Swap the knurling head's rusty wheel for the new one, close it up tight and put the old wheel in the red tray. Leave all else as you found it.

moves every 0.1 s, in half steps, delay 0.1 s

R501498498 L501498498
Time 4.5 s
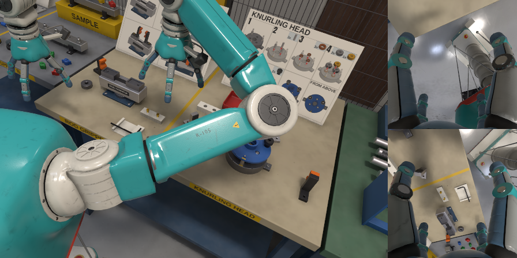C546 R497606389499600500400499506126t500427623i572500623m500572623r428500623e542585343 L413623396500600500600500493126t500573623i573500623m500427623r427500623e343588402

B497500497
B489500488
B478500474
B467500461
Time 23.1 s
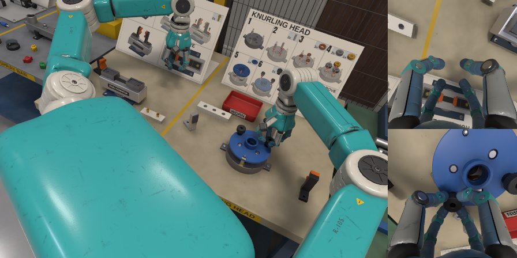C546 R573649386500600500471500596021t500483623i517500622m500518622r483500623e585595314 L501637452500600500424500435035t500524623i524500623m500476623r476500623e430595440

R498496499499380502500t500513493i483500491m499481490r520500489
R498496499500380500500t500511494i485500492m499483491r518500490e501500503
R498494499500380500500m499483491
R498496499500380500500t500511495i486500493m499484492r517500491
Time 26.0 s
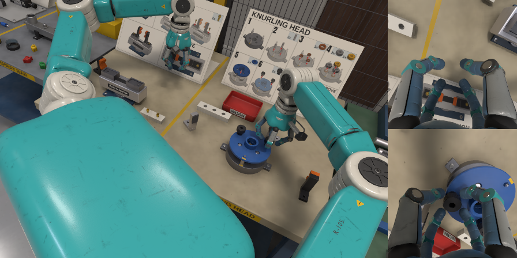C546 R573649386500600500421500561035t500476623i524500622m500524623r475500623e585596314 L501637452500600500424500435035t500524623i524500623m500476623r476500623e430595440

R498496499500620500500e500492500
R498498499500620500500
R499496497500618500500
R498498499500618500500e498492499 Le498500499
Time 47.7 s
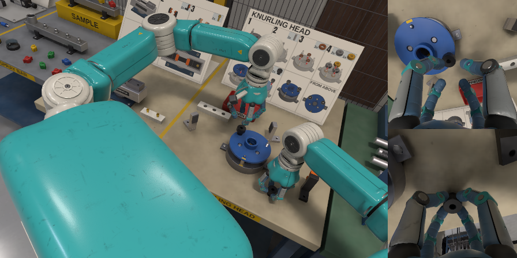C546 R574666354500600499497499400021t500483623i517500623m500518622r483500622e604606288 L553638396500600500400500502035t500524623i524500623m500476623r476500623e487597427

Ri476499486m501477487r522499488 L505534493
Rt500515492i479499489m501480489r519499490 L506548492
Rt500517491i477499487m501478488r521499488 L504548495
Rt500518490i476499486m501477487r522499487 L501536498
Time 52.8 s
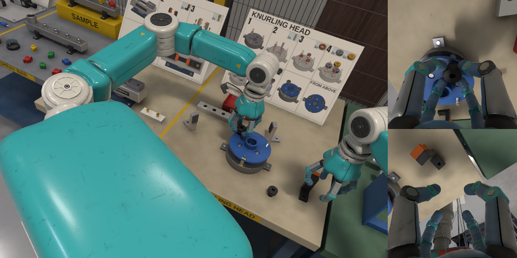C546 R595638341500600500468500405050t500468623i532500623m500531623r468500623e608592270 L554649395500600500515500599031t500522623i522500623m500478623r479500622e488597427

L498496499502620501500t500504500r496500500
L498496499500620500500
L498498499500618500500m500499500r499500501
L498498499501618498500
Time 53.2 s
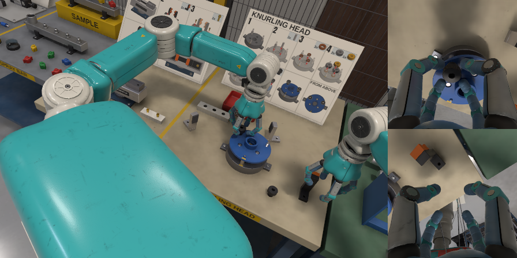C546 R595638341500600500468500405050t500468623i532500623m500531623r468500623e608592270 L554649395500600500581500559035t500525623i525500623m500476623r476500623e488598427

L498498499501620498500m500499500
L498496499502620501500
L498496499502618501500
L500496500500618500500
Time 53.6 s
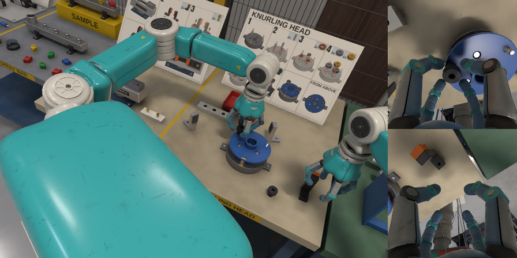C546 R595638341500600500468500405050t500468623i532500623m500531623r468500623e608592270 L554649395500600500593500463036t500525623i525500623m500475623r476500623e488600427

L498498499500620500500
L498498499500620500500
L498498499501618498500
L498496499501618498500
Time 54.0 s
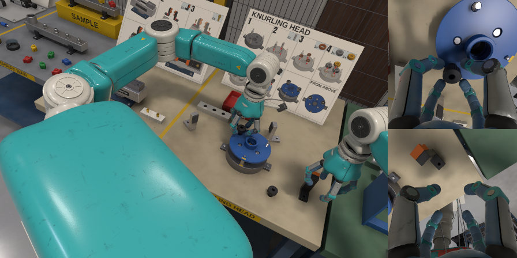C546 R595638341500600500468500405050t500468623i532500623m500531623r468500623e608592270 L554649395500600500529500404036t500525623i525500623m500475623r476500623e488601427

L498496499502620501500
L499498497502620501500
L499498497500618500500
L498496499500618500500
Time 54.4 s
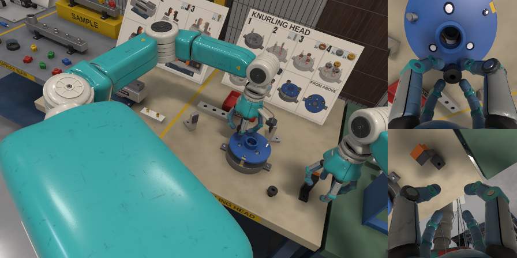C546 R595638341500600500468500405050t500468623i532500623m500531623r468500623e608592270 L554649395500600500453500412036t500525623i525500623m500475623r476500623e489602427

L498496499502618501500
L499498497502620501500
L499498497500620500500
L500498500500592500500
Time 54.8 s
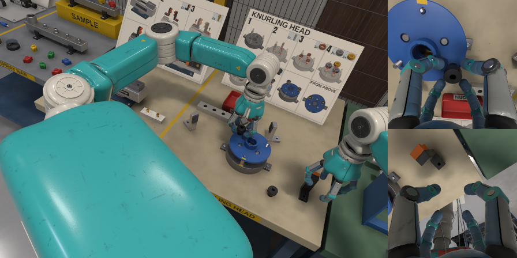C546 R595638341500600500468500405050t500468623i532500623m500531623r468500623e608592270 L554649395500600500402500482036t500525623i525500623m500475623r476500623e489603427

L500498500500544500500
L498496499
hold
hold
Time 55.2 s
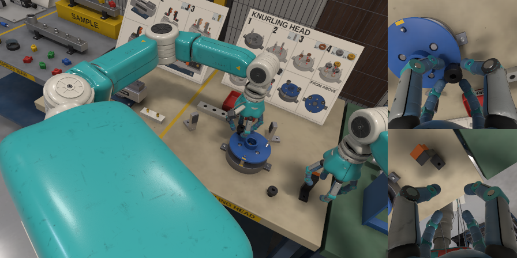C546 R595638341500600500468500405050t500468623i532500623m500531623r468500623e608592270 L554649395500600500400500502036t500525623i525500623m500475623r476500623e489603427

Lt500496500i496500500m500505500r505500500
L499498497500498500500
Lt500496500r505500500
L498498499500490500500t500496500i496500500m500505500r505500500
L498496499500450500500t500496501i496500501m500505500r505500500
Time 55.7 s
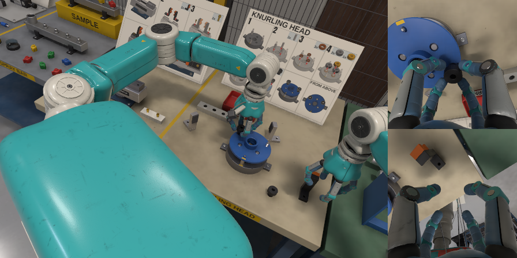C546 R595638341500600500468500405050t500468623i532500623m500531623r468500623e608592270 L554649395500600500400500500028t500521623i521500623m500480623r480500623e489603427

L498496499500408500500t500496500m500505500r500500499
L499498497500388500500t500501500i495500500m500500499r500500499
L499498497500382500500t500498499i498500499m500503499r504500499
L498498499500382500500t500492497i490500495m500512495r514500495
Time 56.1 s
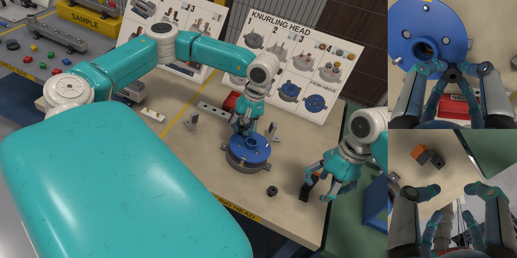C546 R595638341500600500468500405050t500468623i532500623m500531623r468500623e608592270 L554649395500600500430500428025t500520623i518500624m500481623r480500624e489603427

L498498499500382500500t500485493i481500489m500521489r522500489
L498496499500380500500t500482491i476500486m500526485r527500485e495490502
L498496499499380497500r526500485
L499496497501380498500
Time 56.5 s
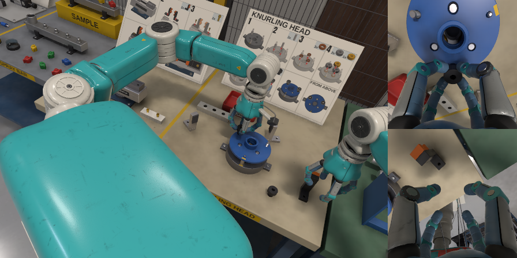C546 R595638341500600499468499405050t500468623i532500623m500531623r468500623e608592270 L554649395500600500501500400021t500517623i516500622m500483623r482500623e488601427

L497496497500382500500t500488494i484500492m500518491r519500490
L497496497498382499500i483500491m500519490r521500489
L497496497498380499500t500486493i481500490m500522488r523500488
L499496497500380500500t500484492i478500488m500524486r525500486
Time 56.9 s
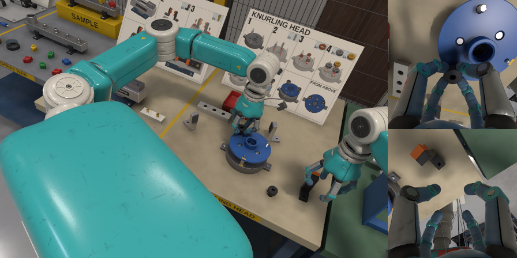C546 R595638341500600499468499405050t500468623i532500623m500531623r468500623e608592270 L554649395500600500585500448021t500517623i517500623m500483623r482500623e488600427

L500496496500382500500t500483491i477500487m500525485r526500485
L500496496499382497500
L500496496499380497500t500484491
L500496496500380500500
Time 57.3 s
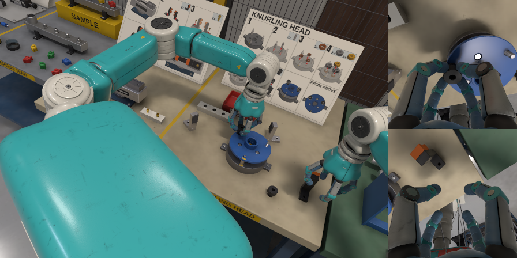C546 R595638341500600499468500405050t500468623i532500623m500531623r468500623e608592270 L554649395500600500597500524021t500517623i516500623m500483623r482500623e488599427

L500496496500382500500
L502496496498382499500
L502496496498380499500
L502496496500380500500
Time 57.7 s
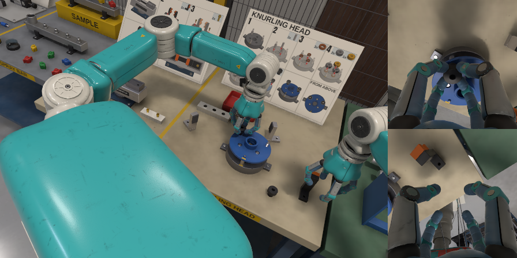C546 R595638341500600499468500405050t500468623i532500623m500531623r468500623e608592270 L554649395500600500532500595021t500517623i517500623m500483623r482500623e488598427

L501496498500382500500
L501496498499382497500e498486499
L501496498501388498500
L501496498500430500500
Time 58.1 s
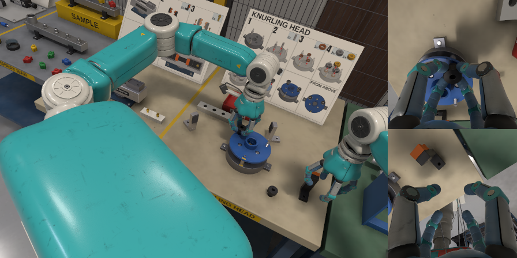C546 R595638341500600500468500405050t500468623i532500623m500531623r468500623e608592270 L554649395500600500456500590021t500517623i517500623m500483623r482500623e488595426

L501496498500476500500
hold
hold
Lt500487494i483500491m501519490r520500490
L500496500500510500500t500495498i494500497m500507497r507500497
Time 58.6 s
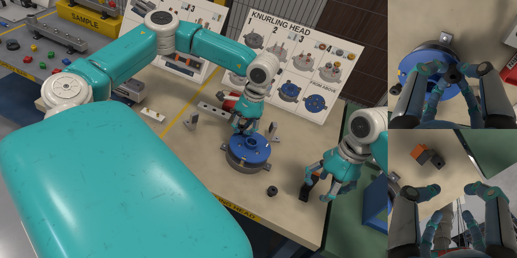C546 R595638341500600499468499405050t500468623i532500623m500531623r468500623e608592270 L554649395500600500439500579021t500518623i517500623m500483623r482500623e488595426

L500496500500550500500t500501500i501500500m500499500r499500500
L500496500500594500500t500502500i502500500m500498500r498500500
L500498500501614498500t500503500i503500500m500497500r497500500
L498498499500618500500t500504500i503500500m500496500r496500500
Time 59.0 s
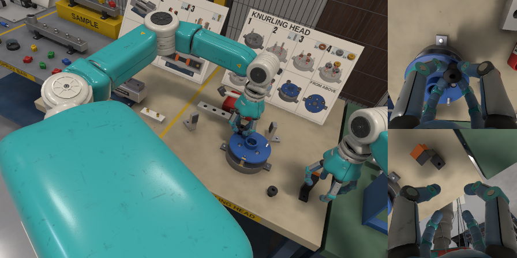C546 R595638341500600500468500405050t500468623i532500623m500531623r468500623e608592270 L554649395500600500482500598026t500520623i520500623m500481623r480500624e488596427

L498498499500620500500t500505500i505500500m500494500r495500500
L499498497500620500500t500503500m500496500
L499496497503618499500i503500500
L498496499503618499500
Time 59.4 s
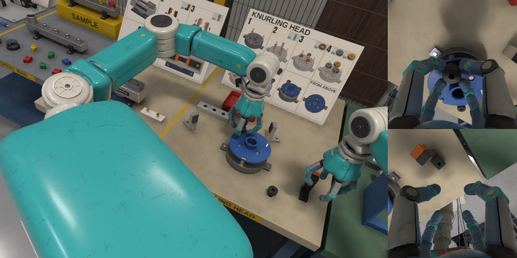C546 R595638341500600500468500405050t500468623i532500623m500531623r468500623e608592270 L554649395500600500574500568035t500524623i524500623m500476623r476500624e488598427

L498498499502620501500
L498498499500620500500
L498496499500618500500
L498496499500618500500
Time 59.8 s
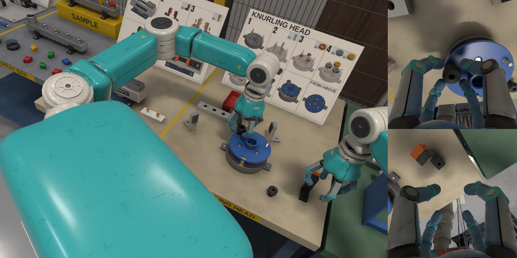C546 R595638341500600500468500405050t500468623i532500623m500531623r468500623e608592270 L554649395500600500600500496035t500524623i525500623m500476623r475500624e488600427

L498498499502618501500
L498498499502618501500
L498498499500620500500
L498498499500620500500
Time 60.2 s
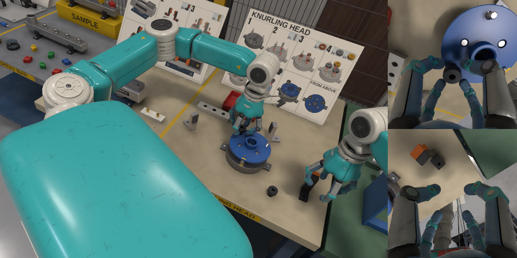C546 R595638341500600500468500405050t500468623i532500623m500531623r468500623e608592270 L554649395500600500559500419035t500524623i525500623m500476623r475500624e488601427

L498496499500618500500
L499496497500618500500
L499498497501620498500
L498498499501620498500
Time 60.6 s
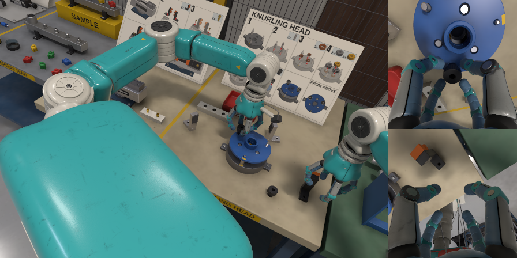C546 R595638341500600500468500405050t500468623i532500623m500531623r468500623e608592270 L554649395500600500463500407035t500524623i525500623m500476623r475500624e488602427

L498496499502618501500
L498496499502618501500
L500498500502620501500
L498498499502612501500
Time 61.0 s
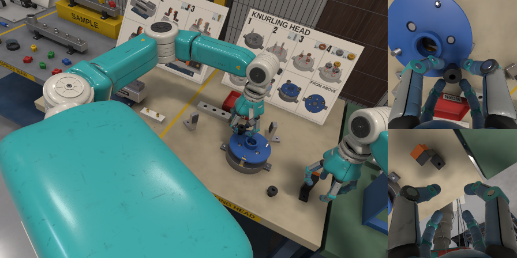C546 R595638341500600500468500405050t500468623i532500623m500531623r468500623e608592270 L554649395500600500408500461035t500524623i525500623m500476623r475500624e489603427

L499496497500568500500
L499496497500524500500
L498498499
hold
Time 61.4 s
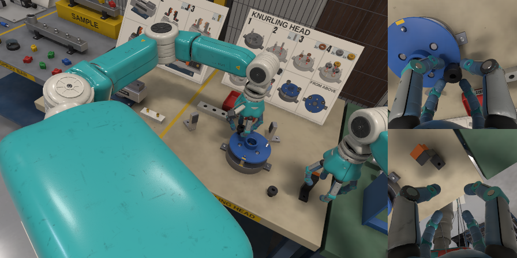C546 R595638341500600500468500405050t500468623i532500623m500531623r468500623e608592270 L554649395500600500400500502035t500524623i525500623m500476623r475500624e489603427

Lt500495500i495500500m500505500r505500500
Lt500494500m500506500r506500500
L498496499500498500500t500494500i495500500r506500500
L498496499500496500500t500494500i494500500m500506500r506500500
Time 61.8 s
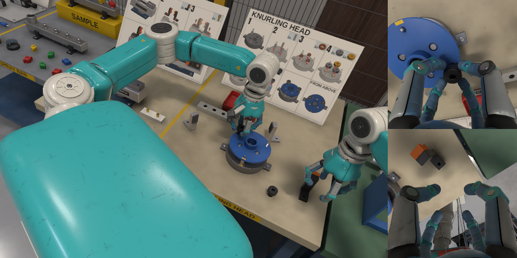C546 R595638341500600500468500405050t500468623i532500623m500531623r468500623e608592270 L554649395500600500400500501025t500519624i520500623m500480624r480500624e489603427

L500496500500488500500t500499500i494500500m500506500r506500500
L501498498500450500500m500501499r502500499
L499498497500410500500t500492496i491500495m500510495r510500495
L498498499498390499500t500484492i482500490m500518490r519500489
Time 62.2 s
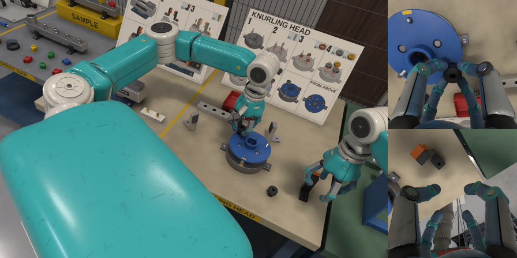C546 R595638341500600500468500405050t500468623i532500623m500531623r468500623e608592270 L554649395500600500406500465024t500519624i518500624m500482624r481500624e489603427

L498498499498382499500t500480489i476500485m500525485r526500484
L498496499500380500500
L498496499500382500500t500482490
L498496499500382500500r524500486
